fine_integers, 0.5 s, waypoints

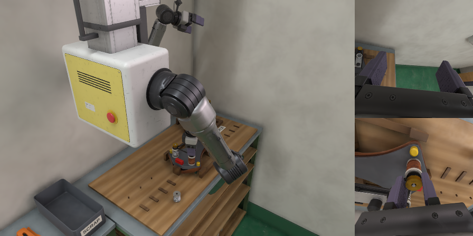R 362 -47 151, 0 0 -100, -90 -44 0, 30. L 624 128 691, 82 -42 -39, -20 -85 49, 94. Base. Camera -518 -653 972, 68 53 -51, 61 -79 -1
36238,-4690,15122,26677,-16592,-13,2983,62390,12839,69071,22365,993,12940,9400,0,0,0

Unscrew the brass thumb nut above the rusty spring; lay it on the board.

36165,-4617,15123,29443,-10929,-14,1583,62380,12830,69067,22365,995,12938,9400,-1,0,0
